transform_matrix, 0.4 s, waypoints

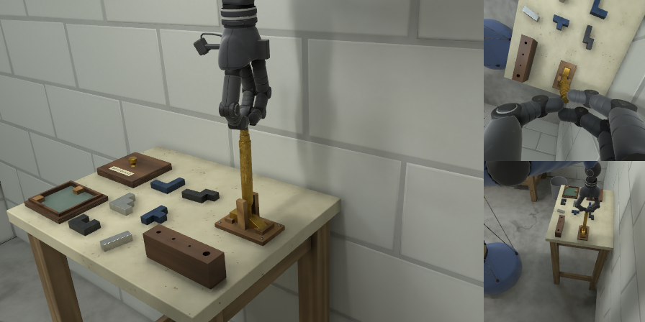R 863 -58 220, 0 0 -100, 98 18 0, 0, tips 0 -13 159, 15 13 161, -15 1 156. Camera 188 -532 509, 74 54 -40, 56 -83 -7
matrix: -0.175 0.985 -0.001 0.863 0.984 0.175 0.005 -0.058 0.005 0.000 -1.000 0.220; gripper: 0.000; thumb: 0.000 -0.013 0.159; index: 0.015 0.013 0.161; middle: -0.015 0.001 0.156

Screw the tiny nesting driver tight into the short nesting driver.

matrix: -0.052 0.999 -0.001 0.862 0.999 0.052 0.002 -0.059 0.002 -0.001 -1.000 0.218; thumb: 0.000 -0.001 0.152; index: 0.015 -0.004 0.152; middle: -0.015 0.000 0.155
